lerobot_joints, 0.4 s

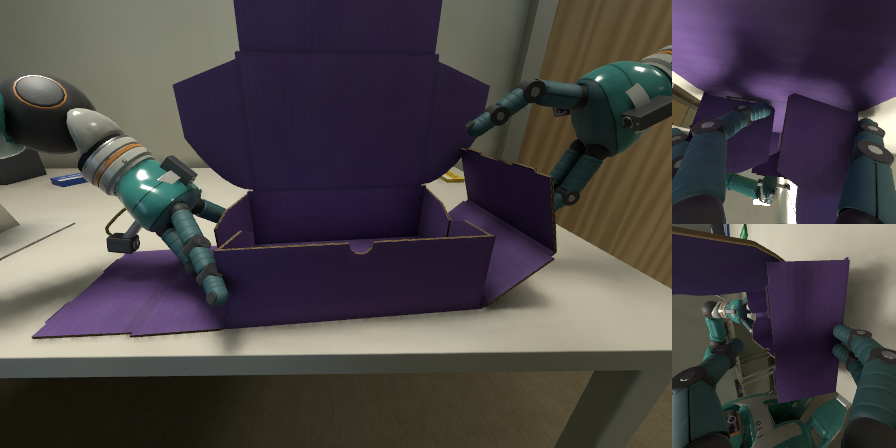R joints 58 75 -35 98 -49 60 -75, 503 -181 125, 5 85 -53, 6 -53 -84, 100, tips 0 -55 145, 12 61 145, -12 63 144. L joints 58 60 -41 101 -78 58 43, 481 102 22, 0 -73 -68, 99 9 -10, 126, tips 0 89 139, 12 -22 144, -12 -107 124. Torso joints 413. Base. Head 0 24. Camera 190 -1 197, 91 0 -41, 0 -100 0
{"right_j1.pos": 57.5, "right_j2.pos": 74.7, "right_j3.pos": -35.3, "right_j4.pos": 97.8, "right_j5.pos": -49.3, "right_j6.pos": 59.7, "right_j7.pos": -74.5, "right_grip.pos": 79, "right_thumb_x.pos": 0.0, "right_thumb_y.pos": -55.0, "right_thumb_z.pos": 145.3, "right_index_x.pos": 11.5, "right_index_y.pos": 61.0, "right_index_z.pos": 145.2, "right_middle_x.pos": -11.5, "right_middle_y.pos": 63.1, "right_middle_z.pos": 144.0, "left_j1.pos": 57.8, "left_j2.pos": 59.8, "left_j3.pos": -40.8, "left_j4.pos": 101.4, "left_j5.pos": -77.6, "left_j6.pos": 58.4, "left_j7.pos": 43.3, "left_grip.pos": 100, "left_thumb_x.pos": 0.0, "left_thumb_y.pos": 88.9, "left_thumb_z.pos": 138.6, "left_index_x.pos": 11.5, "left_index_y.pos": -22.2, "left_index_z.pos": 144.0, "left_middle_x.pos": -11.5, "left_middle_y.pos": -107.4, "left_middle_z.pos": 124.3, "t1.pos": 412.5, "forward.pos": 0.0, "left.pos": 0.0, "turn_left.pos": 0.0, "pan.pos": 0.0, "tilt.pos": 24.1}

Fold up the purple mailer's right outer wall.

{"right_j1.pos": 56.6, "right_j2.pos": 73.3, "right_j3.pos": -35.1, "right_j4.pos": 97.6, "right_j5.pos": -48.6, "right_j6.pos": 58.9, "right_j7.pos": -75.9, "right_grip.pos": 70, "right_thumb_x.pos": 0.0, "right_thumb_y.pos": -55.1, "right_thumb_z.pos": 145.2, "right_index_x.pos": 11.5, "right_index_y.pos": 48.8, "right_index_z.pos": 146.8, "right_middle_x.pos": -11.5, "right_middle_y.pos": 66.3, "right_middle_z.pos": 145.8, "left_j1.pos": 57.9, "left_j2.pos": 59.3, "left_j3.pos": -42.0, "left_j4.pos": 101.1, "left_j5.pos": -78.9, "left_j6.pos": 58.6, "left_j7.pos": 43.9, "left_grip.pos": 97, "left_thumb_x.pos": 0.0, "left_thumb_y.pos": 83.5, "left_thumb_z.pos": 142.0, "left_index_x.pos": 11.5, "left_index_y.pos": -23.7, "left_index_z.pos": 145.6, "left_middle_x.pos": -11.5, "left_middle_y.pos": -106.6, "left_middle_z.pos": 124.3, "t1.pos": 411.5, "forward.pos": 0.0, "left.pos": 0.0, "turn_left.pos": 0.0, "pan.pos": 0.0, "tilt.pos": 24.1}
